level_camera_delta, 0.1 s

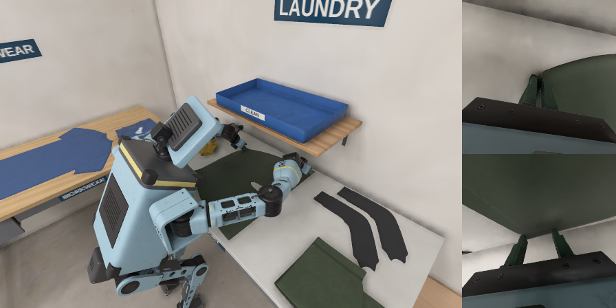R 376 841 963, 57 70 44, -60 -1 80, 50. L 42 842 1194, 46 82 34, 59 0 -81, 10. Base. Camera 860, -3 59 80, 100 6 0

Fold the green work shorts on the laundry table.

R502503501500500500500 L500505500499500501495 B500500500
